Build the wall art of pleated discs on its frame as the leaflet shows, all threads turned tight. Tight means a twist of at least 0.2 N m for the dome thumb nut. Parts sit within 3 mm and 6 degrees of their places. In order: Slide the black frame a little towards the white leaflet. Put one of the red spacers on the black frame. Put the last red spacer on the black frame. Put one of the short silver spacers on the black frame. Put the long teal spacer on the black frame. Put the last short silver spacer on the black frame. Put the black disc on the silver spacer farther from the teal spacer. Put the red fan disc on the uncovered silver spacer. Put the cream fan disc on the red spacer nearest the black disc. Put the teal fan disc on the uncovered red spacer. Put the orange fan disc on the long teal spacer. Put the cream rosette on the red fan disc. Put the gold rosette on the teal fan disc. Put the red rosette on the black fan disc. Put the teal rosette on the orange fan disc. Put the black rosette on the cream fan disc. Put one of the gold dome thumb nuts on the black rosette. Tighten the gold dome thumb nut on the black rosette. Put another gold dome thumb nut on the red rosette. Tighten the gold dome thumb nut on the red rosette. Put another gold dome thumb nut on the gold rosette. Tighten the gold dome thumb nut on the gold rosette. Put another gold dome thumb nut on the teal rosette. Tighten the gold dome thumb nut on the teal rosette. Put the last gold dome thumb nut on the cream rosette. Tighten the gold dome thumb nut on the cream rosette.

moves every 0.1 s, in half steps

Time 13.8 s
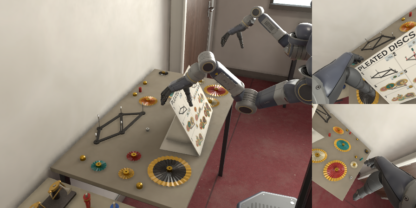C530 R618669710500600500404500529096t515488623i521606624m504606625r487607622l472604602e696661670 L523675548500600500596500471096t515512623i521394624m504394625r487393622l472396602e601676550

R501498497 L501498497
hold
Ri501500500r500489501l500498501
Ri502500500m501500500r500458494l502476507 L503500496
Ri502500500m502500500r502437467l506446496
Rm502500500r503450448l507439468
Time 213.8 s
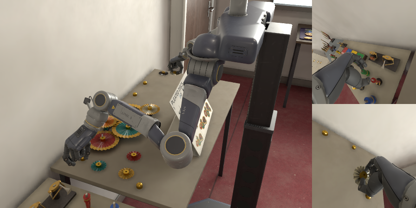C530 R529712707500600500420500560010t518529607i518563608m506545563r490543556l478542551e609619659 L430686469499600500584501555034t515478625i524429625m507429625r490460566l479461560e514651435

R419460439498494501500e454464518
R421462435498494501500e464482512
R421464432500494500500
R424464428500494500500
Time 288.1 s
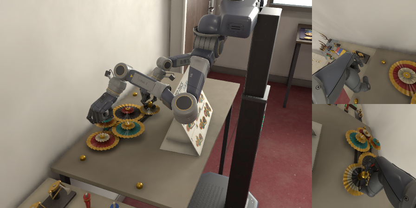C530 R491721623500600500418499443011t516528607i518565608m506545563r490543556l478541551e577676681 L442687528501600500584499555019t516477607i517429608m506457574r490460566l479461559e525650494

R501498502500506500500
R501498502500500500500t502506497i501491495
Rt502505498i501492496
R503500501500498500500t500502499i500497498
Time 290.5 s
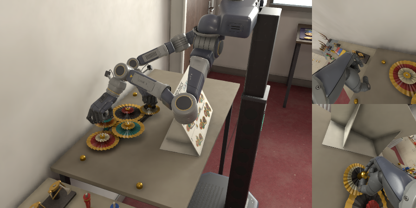C530 R491721621500600500568500427012t517528607i517566609m506543574r490541566l479539560e535651671 L442687527501600500584499555019t516477607i517429608m506457574r490460566l479461559e525650494

R503500501500506500500t501505497i501495496m500500497r500500497
R503500501500506500500t501507497i501494497m500500497l501500497
R503498501498508501500t501507498i501493498m500500497r500500497
R504498502499534503500t501508498m500500497r500500497l501501498
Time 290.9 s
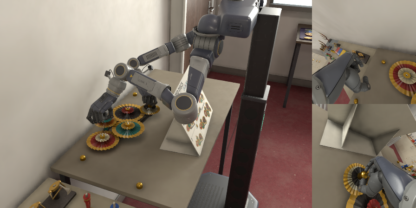C530 R491721621500600500565500424012t517528606i518565607m506544571r490541563l479539557e536651673 L442687528501600500584499555019t516477607i517429608m506457574r490460566l479461559e525650494

R502500503501566502500m500500497l500500498
R502500503500584500500t501507498i501494498m500500497r500500497l500500498e566538560
R502500503500588500500t501507497m500500497l500500498
R503500505500588500500m500500497r500500497l500501498
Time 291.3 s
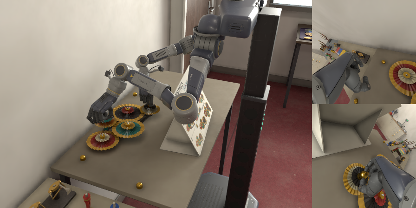C530 R491721622500600501513501401011t516528606i518565607m507544567r490541560l479540554e550659685 L442687528501600500584499555019t516477607i517429608m506457574r490460566l479461559e525650494

R503502505498588501500t502507497i501493497m500500497l500501498e578538530
R502502503498588501500r500501498l500501498
R504500502500586500500m500501498
R504500502500582500500
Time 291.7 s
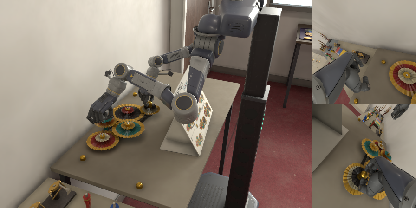C530 R491721622500600500449500414011t517529606i517565607m507544564r491541557l478541552e566668689 L442687528501600500584499555019t516477607i517429608m506457574r490460566l479461559e525650494

R504500502498578501500r499501499l500501499
R503498501498554501500
R503498501500522500500
hold
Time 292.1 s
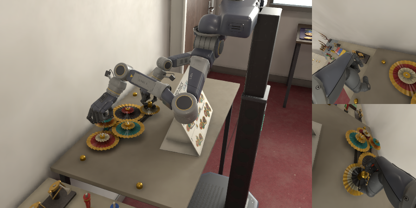C530 R491721623499600499420499440012t517528606i517565607m507545563r490542556l478542551e575674684 L442687528501600500584499555019t516477607i517429608m506457574r490460566l479461559e525650494

Rt501506497i501494498r500501499
Rt501504498i501496499
Rt500502499i500498499
R502500499500494500500t500499500i500500499r500499501
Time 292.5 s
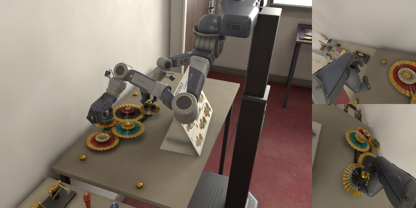C530 R491721623500600499420499440012t517528606i517566608m507545563r490543556l478542551e575674684 L442687528501600500584500555019t516477607i517429608m506457574r490460566l479461559e525650494

R502502499502466499500t500498500i500502500
R502502499502436499500t500497500i500503500
R500500500500420500500t499496500i499504500
R500498500500416500500
